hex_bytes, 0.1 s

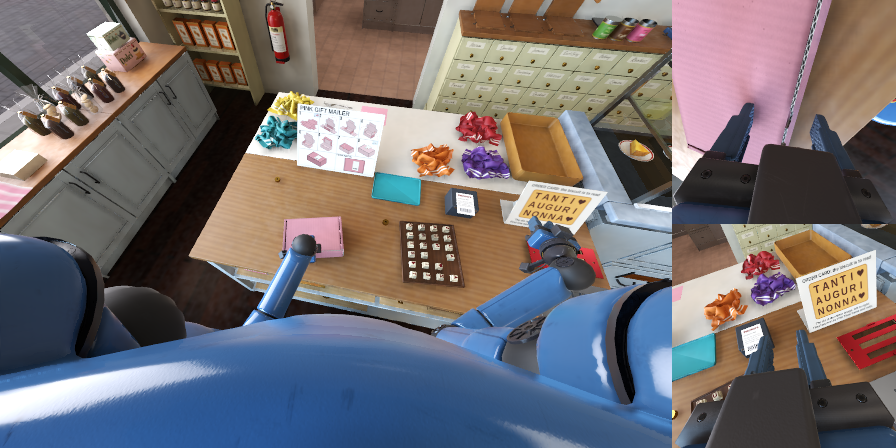R 625 601 331, 39 43 82, 90 0 -43, 30. L -103 851 345, -2 95 31, 7 31 -95, 70. Base. Camera 925, 0 88 48, 100 0 0

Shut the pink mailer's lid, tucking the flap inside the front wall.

8068017FB8088027FDAD78017D57AB80A80C7CD80D800800800
